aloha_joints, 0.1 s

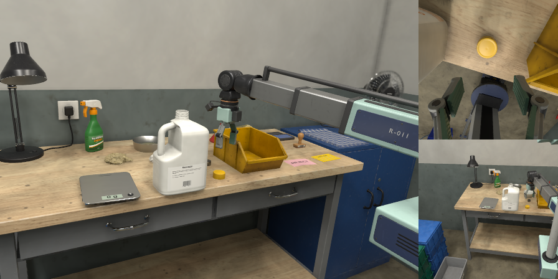R joints -22 97 134 134 0 -97 0, 720 274 138, 0 0 -100, 37 -93 0, 68. Torso joints 693. Base. Camera -267 886 481, 84 -46 -27, -46 -88 6
[-0.388, 1.685, 0.134, 0.134, 0.003, -1.685, 0.004, 0.71, 0.693, 0.000, 0.000, 0.000]

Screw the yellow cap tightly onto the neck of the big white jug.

[-0.388, 1.617, 0.133, 0.133, 0.001, -1.614, 0.001, 0.71, 0.693, 0.000, 0.000, 0.000]
